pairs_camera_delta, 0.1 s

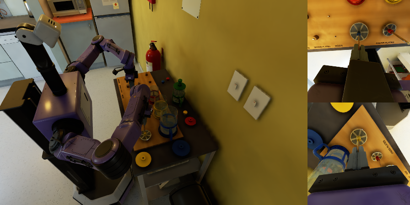R -55 106 864, 3 71 70, -97 -16 20, 5. L -140 -101 1036, 3 71 70, 4 70 -71, 5. Base. Camera 818, -3 -71 -70

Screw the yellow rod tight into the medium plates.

R: position x=+0 y=+1 z=+1 rotation rx=-0.1 ry=+0.0 rz=+0.0 grip=-5 | L: position x=+0 y=+1 z=+1 rotation rx=+0.1 ry=+2.3 rz=+2.3 grip=-5 | base forward=+0 left=+0 turn_left=+0.0
